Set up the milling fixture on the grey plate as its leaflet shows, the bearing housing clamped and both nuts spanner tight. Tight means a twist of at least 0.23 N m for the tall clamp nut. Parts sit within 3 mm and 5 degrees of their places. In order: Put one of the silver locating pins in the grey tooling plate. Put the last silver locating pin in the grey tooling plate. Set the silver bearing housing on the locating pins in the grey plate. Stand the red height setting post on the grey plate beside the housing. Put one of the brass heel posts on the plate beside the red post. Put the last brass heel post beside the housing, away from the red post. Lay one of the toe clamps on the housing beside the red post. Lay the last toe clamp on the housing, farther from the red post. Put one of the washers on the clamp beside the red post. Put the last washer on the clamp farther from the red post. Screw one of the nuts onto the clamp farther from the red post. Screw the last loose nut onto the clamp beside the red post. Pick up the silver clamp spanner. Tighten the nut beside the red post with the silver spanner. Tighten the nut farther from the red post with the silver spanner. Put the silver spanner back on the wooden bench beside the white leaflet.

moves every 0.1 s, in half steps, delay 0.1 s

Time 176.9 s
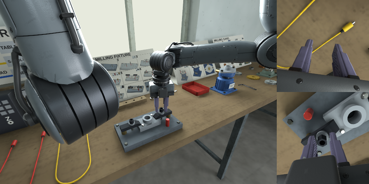C527 R519584369500600500403500476028e595519345 L424578359500600500543500590040e477520290

R500500500500388500500e499500503
R498500501500388500500e502500503
R500500500500388500500e502498503
R500500500500388500500e504500502
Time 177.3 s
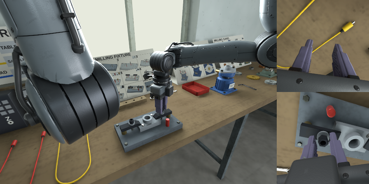C527 R519585369500600500455500411028e595519345 L424578359500600500543500590040e477520290

R500500500500388500500e500500504
R500500500500388500500e494502506
R500500500500396500472e492502507
R500500500500436500500
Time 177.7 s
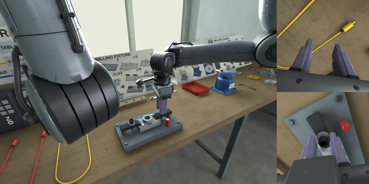C527 R519585369500600501536500407028e594519347 L424578359500600500543500590040e477520289

R500500500500478500500
R500500500
hold
hold
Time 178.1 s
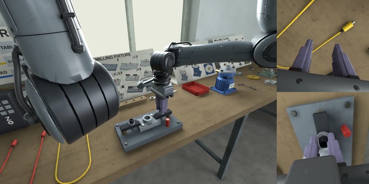C527 R519585369500600500545500411017e594519347 L424578359500600500543500590040e477520289

hold
hold
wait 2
R498500501500548500500
R498500501500596500500
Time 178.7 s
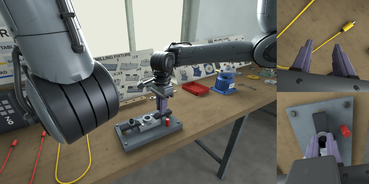C527 R519585369500600500540500409016e594519346 L424578359500600500543500590040e477520289

R498500501500610500500
R498500501500612500500
R498500501500612500500
R498500501500612500500
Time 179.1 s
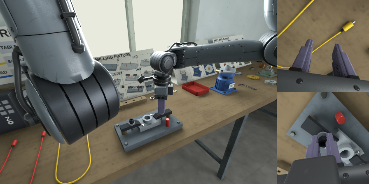C527 R519585368500600500458500409016e599518343 L424578359500600500543500590040e477520289

R499500503500612500500
R499500503500612500500
R499500503500610500500
R499500503500610500500
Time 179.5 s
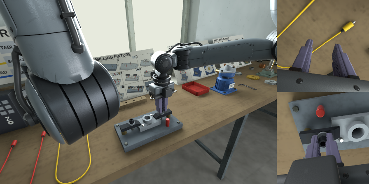C527 R519585368500600500407500463016e602517342 L424578359500600500543500590040e477520289

R499500503500612500500
R499500503500612500500
R499500503500612500500
R501500502500612500500
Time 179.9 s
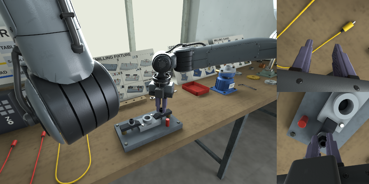C527 R519585368500600499417500556016e604516342 L424578359500600500543500590040e477520290

R501500502500612500500
R501500502500612500500
R501500502500610500500
R501500502499610498500
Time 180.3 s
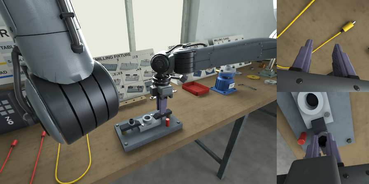C527 R519585369499600500488500599016e604516343 L424578359500600500543500590040e477520289

R501500502499612498500e483508507
R501500502500612500500
R501500502500612500500
R500500500500612500500
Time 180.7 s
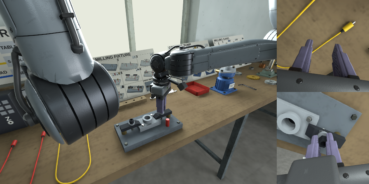C527 R519585369500600500568500573016e601517345 L424577359500600500543500590040e477520290

R500500500500610500500
R500500500500612500500
R500500500500612500500
R500500500500612500500e482504497
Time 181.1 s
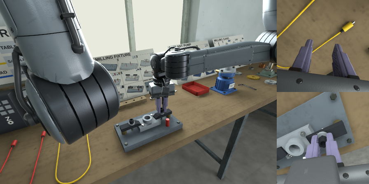C527 R519585369500600500600500496016e596519346 L424578359500600500543500590040e477520290

R500500500500610500500e492502495
R500500500500612500500e499502498
R500500500500612500500e502502503
R498500501500612500500e501500502
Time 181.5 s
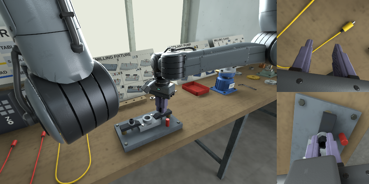C527 R519585369500600500562500422016e595519346 L424578359500600500543500590040e477520289

R498500501500612500500e501500502
R498500501500612500500e501500502
R498500501500612500500e499502503
R498500501500604500514e495502503
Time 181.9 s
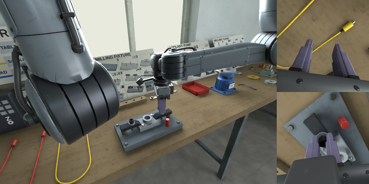C527 R519585369500600500481500402016e595519346 L424578359500600500543500590040e477520290

R498500501500564500512
hold
hold
R499500503500500500500
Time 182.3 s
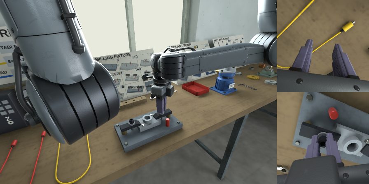C527 R519585369500600500445500416022e594519347 L424578359500600500543500590040e477520290

hold
hold
hold
R499500498500452500500
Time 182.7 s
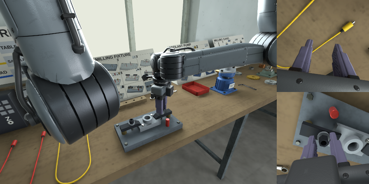C527 R519585369500600500445500417028e594519347 L424578359500600500543500590040e477520290

R500500500500404500500
R503500501500388500500
R500500500501388502500
R499500498501390502500
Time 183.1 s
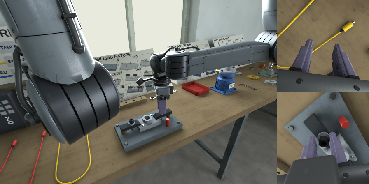C527 R519585369500600501521501402028e600518346 L424578359500600500543500590040e477520290

R500500500500390500500
R500498500498388501500
R500498500498388501500
R499500498500390500500
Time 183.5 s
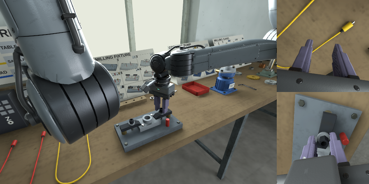C527 R519585369500600500582500443028e603517345 L424578359500600500543500590040e477520290

R500500500500390500500
R500500500500388500500
R500500500500388500500
R500500500500388500500
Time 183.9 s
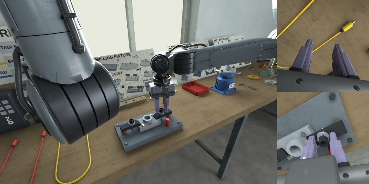C527 R519585369500600501597500526028e605516344 L424578359500600500543500590040e477520290

R500500500498388501500
R500500500497390499500
R499500498500390500500
R498500501500388500500
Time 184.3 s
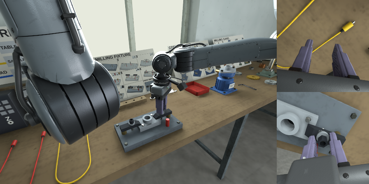C527 R518585369500600500534500594028e604516342 L424578359500600500543500590040e477520290

R501500502500388500500
R499500498500390500500
R502500499500388500500
R500500500500388500500
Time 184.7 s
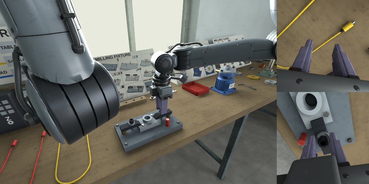C527 R519585369500600500450500587028e601517343 L424578359500600500543500590040e477520290

R500500500500388500500e470510508
R500500500499390498500
R500500500499390498500
R499500498500388500500e488504507
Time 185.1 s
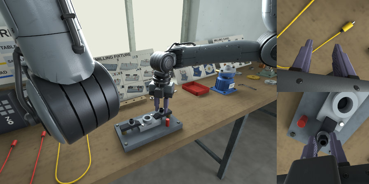C527 R519585369500600500402500519028e595519345 L424578359500600500543500590040e477520290

R500502500500390500500e501500506
R501502502500390500500e501498502
R499500498500388500500e501498502
R500500500500388500500e501498502
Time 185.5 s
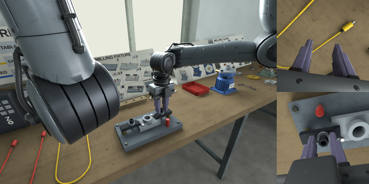C527 R519585369500600500422500438028e595519346 L424578359500600500543500590040e477520290

R500500500500388500500e502500503
R500500500500388500500e502500503
R500500500500388500500e499500505
R500500500500388500500e497500506
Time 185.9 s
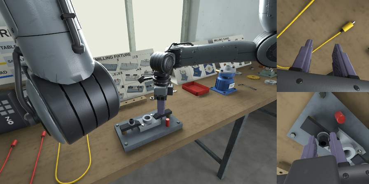C527 R519585369500600500496500400028e595519347 L424578359500600500543500590040e477520290

R500500500500396500472
R500500500500436500500e493502504
R499500503500478500500
hold
